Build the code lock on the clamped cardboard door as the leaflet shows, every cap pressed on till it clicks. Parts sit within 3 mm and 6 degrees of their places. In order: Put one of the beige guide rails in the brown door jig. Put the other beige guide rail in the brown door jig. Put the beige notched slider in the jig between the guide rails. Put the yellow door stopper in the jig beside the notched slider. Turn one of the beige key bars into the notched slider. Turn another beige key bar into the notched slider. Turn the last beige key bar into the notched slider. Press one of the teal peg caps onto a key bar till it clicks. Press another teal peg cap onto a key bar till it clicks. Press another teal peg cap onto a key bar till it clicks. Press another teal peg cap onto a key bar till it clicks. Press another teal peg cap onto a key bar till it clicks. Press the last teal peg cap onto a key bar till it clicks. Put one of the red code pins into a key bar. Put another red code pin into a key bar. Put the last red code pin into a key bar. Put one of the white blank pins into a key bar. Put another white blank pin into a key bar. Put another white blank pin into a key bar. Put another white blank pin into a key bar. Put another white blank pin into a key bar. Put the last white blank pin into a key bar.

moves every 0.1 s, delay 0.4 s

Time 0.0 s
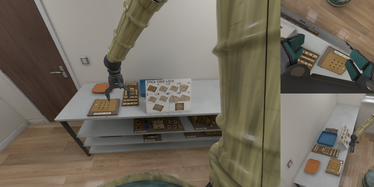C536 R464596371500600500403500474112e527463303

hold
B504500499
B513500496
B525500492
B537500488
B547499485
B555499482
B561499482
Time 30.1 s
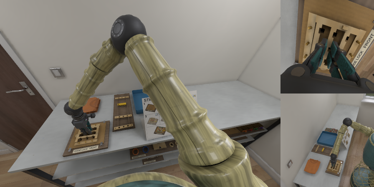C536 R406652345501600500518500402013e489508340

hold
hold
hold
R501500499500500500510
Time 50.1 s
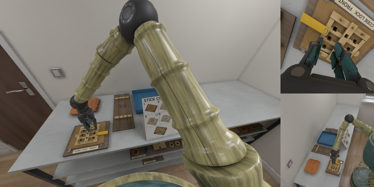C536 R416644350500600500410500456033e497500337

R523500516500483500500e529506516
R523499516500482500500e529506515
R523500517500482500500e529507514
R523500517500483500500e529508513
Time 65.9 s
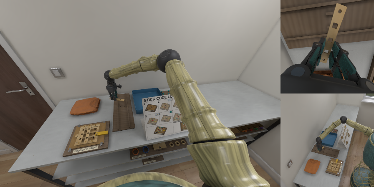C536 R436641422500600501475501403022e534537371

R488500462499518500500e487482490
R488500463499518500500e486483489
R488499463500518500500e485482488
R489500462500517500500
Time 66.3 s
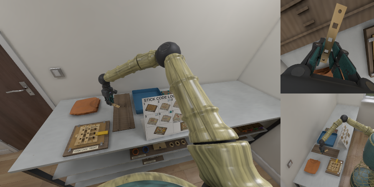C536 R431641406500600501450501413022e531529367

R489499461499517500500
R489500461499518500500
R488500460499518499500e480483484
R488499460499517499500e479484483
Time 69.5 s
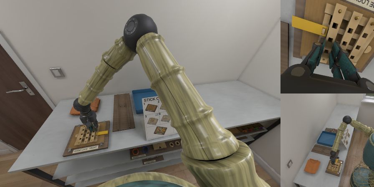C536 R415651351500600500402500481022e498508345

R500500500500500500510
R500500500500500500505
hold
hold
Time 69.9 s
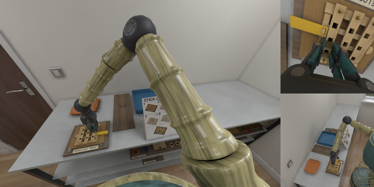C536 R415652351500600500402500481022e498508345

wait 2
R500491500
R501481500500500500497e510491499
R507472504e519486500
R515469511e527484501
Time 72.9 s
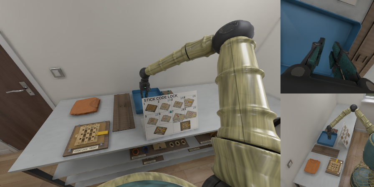C536 R510634420500600499402499481024e587512354

R544500533e516515500
R545499533e514515501
R545499533e512516502
R545500533e510518504
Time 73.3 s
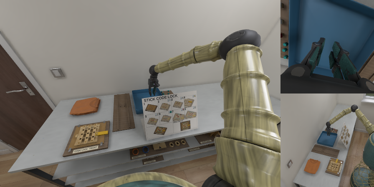C536 R530634435500600499402499481024e597519354

R544500533e507518505
R544502533e505520506
R543506532
R540511529
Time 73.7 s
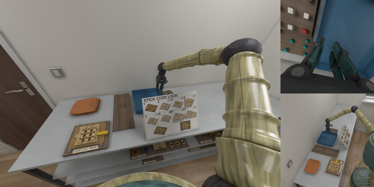C536 R550634449500600499402499481024e604526354

R532516524
R523520517
R512520510
R505517505
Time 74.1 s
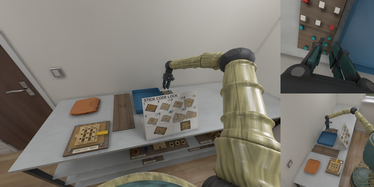C536 R570635463500600499402499481024e606535357

R501512502
R500507500
R499503500501501500500
hold
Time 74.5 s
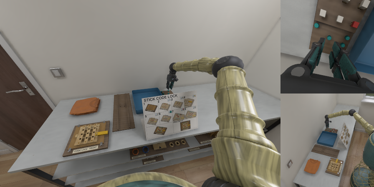C536 R581643471500600499402499481024e604544361

hold
hold
hold
R499499499
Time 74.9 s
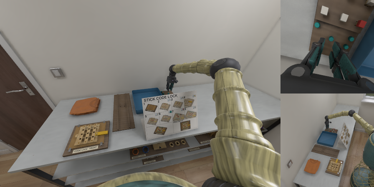C536 R581647472500600499402500482024e603546362

hold
R499499499
R499499499
hold
R499499499
hold
R498501498
R497503497
R496504497500499499500e502503500
R496505497
R497509498500500499500
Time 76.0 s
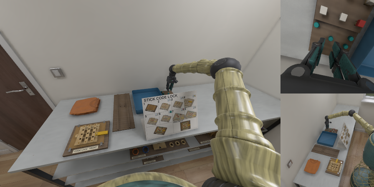C536 R581647472500600500402500482024e604546362

R498513499
R499514499
R500513499
R500511499
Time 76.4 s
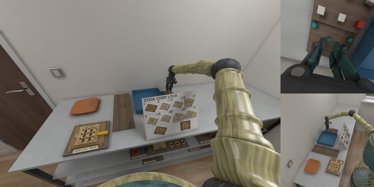C536 R580649471501600500402500481024e604546362

R499509500
R499505500
R499502500
hold
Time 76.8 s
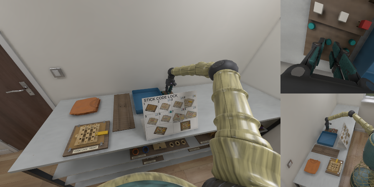C536 R580655470501600500402501482024e603549363

hold
R500500499500500500477
hold
hold
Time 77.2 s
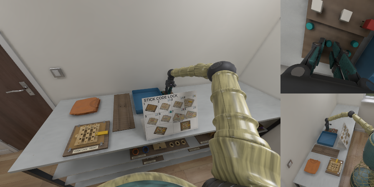C536 R580658471501600500402501482024e602550364

R499499500
hold
hold
hold
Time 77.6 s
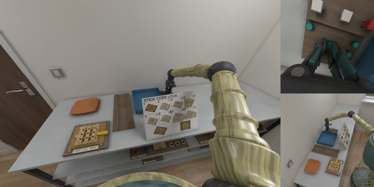C536 R580658471501600500402501482015e603551364

R499491499
R498481499
R493468496
R486461491e505477491
R476462485
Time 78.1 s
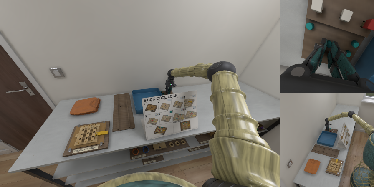C536 R580658471501600500402501482015e602551364

R467468480
R458475476
R455481473e495476493
R453487472e494480494
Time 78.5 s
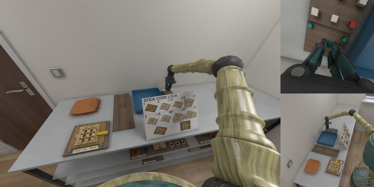C536 R576645468501600500402501482015e604543361

R453491472e491482496
R452495471e488483497
R452496472
R452498471
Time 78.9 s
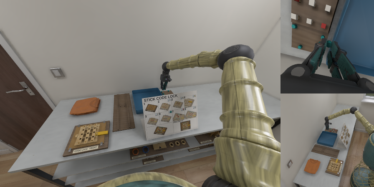C536 R558635458502600500402502482015e603531357

R452499472e482486500
R452500471e482489501
R453500471e480489501
R452499471e476488501
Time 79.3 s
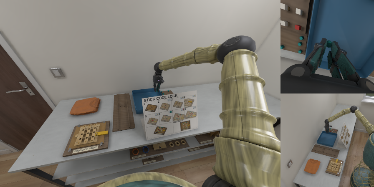C536 R538633446502600500402502482015e597523356

R452499472e474488501
R452499472500500501500e473489502
R452500471e472490502
R453500471e471491501
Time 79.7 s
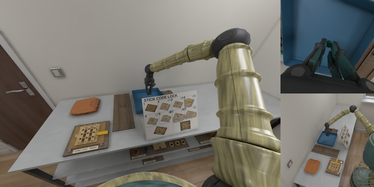C536 R517633433502600500402502482015e588517356

R453500472e469492501
R453499472e468492501
R453499472e467492500
R453500471e466494499
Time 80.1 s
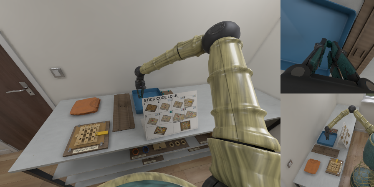C536 R496633421501600500402501482015e576512357

R453500471e465495499
R453500472e464495498
R453500472e463496497
R453500471e463497496
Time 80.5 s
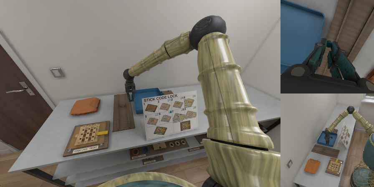C536 R476633409501600500402501482015e562508357

R453499471e463498496
R453500472e462499495
R453500472e462500494
R453500471e462501492
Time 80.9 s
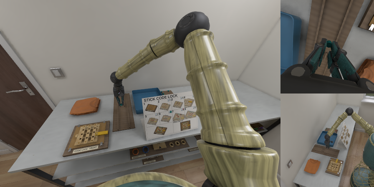C536 R456633397501600500402501482015e546505356

R453499471e462502491
R453499472e462503491
R453500472e462504490
R453502472e462506489
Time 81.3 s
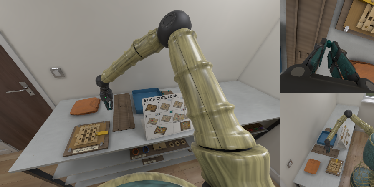C536 R435633385501600500402501482015e529505353

R453504472e462508489
R456508473
R460513475
R469518481
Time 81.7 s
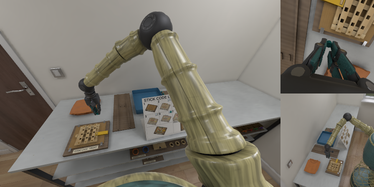C536 R415633373501600500402501482015e512506349

R479521487500500501500e479516498
R490521494
R497518499
R500512500
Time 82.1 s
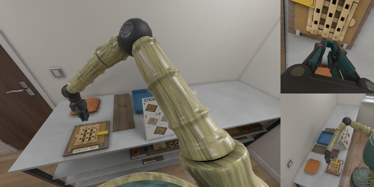C536 R396637362501600500402501482015e495510344

R500507499
R500503499
R501501500
hold
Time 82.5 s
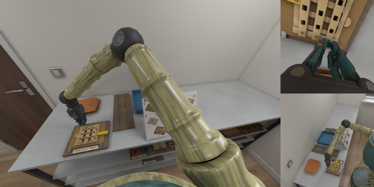C536 R392645360501600500402501482015e488516344

hold
hold
hold
hold
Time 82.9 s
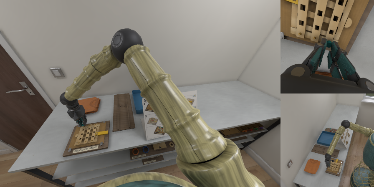C536 R392647359501600500402501482015e487517344

R501501501
hold
R500500500
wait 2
R500501499
R499502499
hold
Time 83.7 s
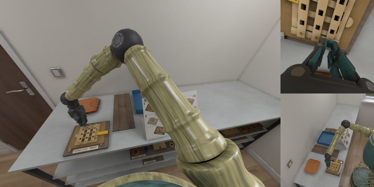C536 R393647360501600500402501482015e487517344

R500501500
R500502500
R500502500
R500503500
R500504500
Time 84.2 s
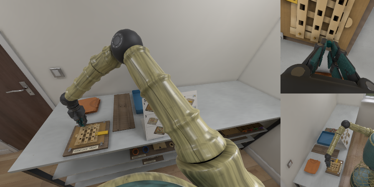C536 R392648359501600500402501482015e487517344

R500505500
R500505500
R500505499
R500506499
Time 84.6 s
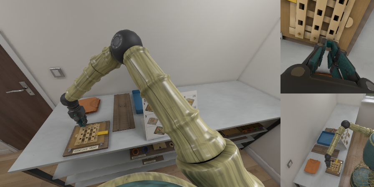C536 R392649359501600500402501482015e486518344

R500507499
hold
hold
R500503499
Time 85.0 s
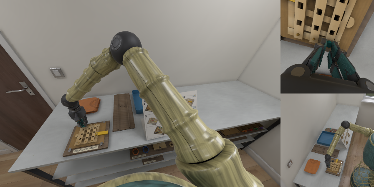C536 R392650360501600500402501482015e485519344

R500501499
R500498500e502501502
R500497499
R500496500
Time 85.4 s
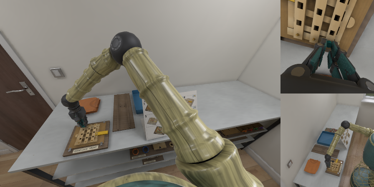C536 R392650360501600500402501482015e485519345

hold
hold
R500496499499500500510
R500496499499500500508
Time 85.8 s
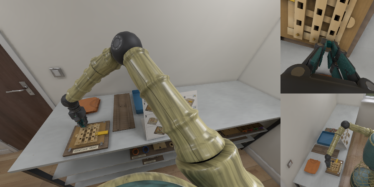C536 R393650359501600501402501482015e486519344

hold
R500501500
hold
hold
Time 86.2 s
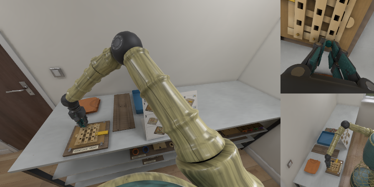C536 R392649359500600500402500482025e486519345

hold
R500491500
R502482501
R509473504
R518471508500501500500
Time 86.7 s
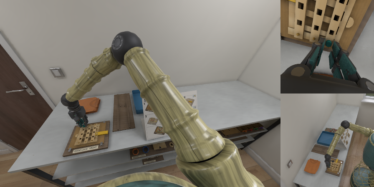C536 R392649359501600500402500482023e487519345

R530474516500502500500e531480505
R541481522500502499500e538483510
R547488526500502499500e541486511
R549493527500502500500e541489510
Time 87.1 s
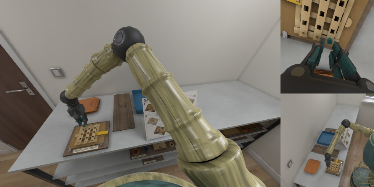C536 R394643360501600500402501482023e490514344

R550497526500502500500e541492510
R550498526500503499500e540493509
R550500526500503499500e539495508
R549500527500502500500e539497508
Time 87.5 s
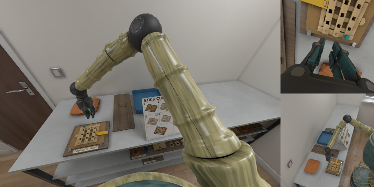C536 R410634369501600500401501485023e505507347

R549500527500502500500e539497507
R550499527500502499500e538498505
R549500526500503499500e538500504
R549500526500503499500e539501504
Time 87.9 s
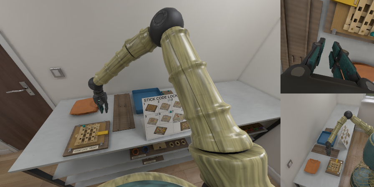C536 R432633380501600500401501488023e523503351

R550500526500502499500e538501503
R550500526500502499500e538502502
R549500526500503500500
R549499527500503500500
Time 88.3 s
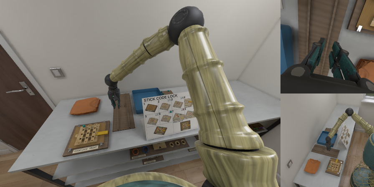C536 R453633392500600500400500492023e541502353

R550499527500503499500e536505499
R549499526e536507499
R550500526500502499500e535507498
R549500527501503500500e532507498
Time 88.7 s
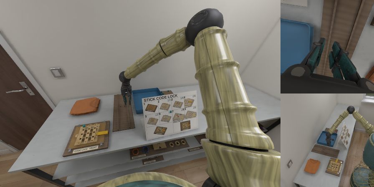C536 R475633403500600500400500495023e558504354

R549500527501503500500e532508497
R549499526500502499500e530509497
R550500526500503499500e529510497
R549500526e528510497
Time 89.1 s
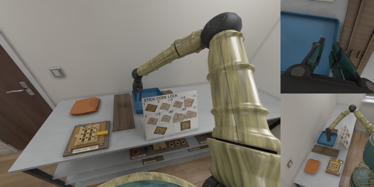C536 R497633414501600499400501499023e574506354

R549500526500502500500e526511497
R549499526500503499500e524511497
R549499526501503499500e523512497
R549500526501503499500e521513498
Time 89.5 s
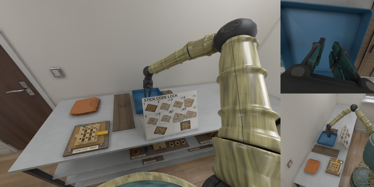C536 R518633426501600500400501503023e588511353

R549500526e519514499
R549500526500502500500e517514499
R549500526500503500500e516515500
R549500526e514516501
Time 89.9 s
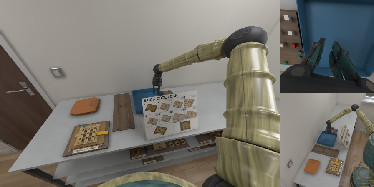C536 R540633437501600500400501507023e599516351

R549500526501502499500e511516502
R548502526501502499500e509518503
R546506525501502499500e507520506
R543512523500502499500e503522508
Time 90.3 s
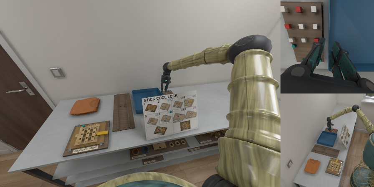C536 R561633448500600499401500510023e607523351

R535517519501502500500
R525521513501502500500
R514520507
R506517503
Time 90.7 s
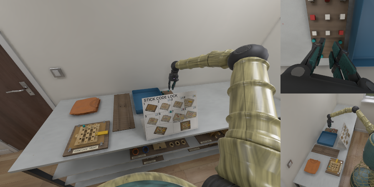C536 R583635460501600499401501513023e611531353

R501512501
R500506500
R499502500
R499500499500501499500
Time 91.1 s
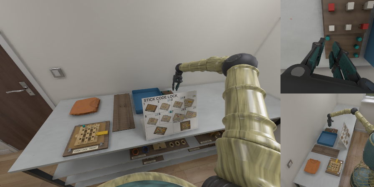C536 R595643466500600499401500516023e611540356

hold
R499499499500500500500
hold
R500500500
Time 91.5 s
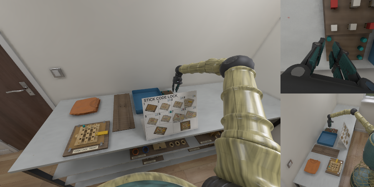C536 R595647466501600500401501516023e611542357

R499504500
R498507499
R499512499
R500514500
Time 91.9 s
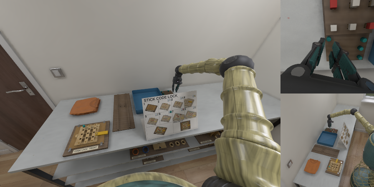C536 R595647466501600500401501516023e611542357

R500515500e501511503
R499514499
R499512499
R499508500
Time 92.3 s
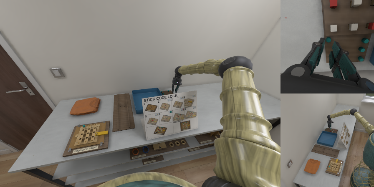C536 R595650466501600500401501516023e610543358

R499504499
R499502499
R500501499
hold
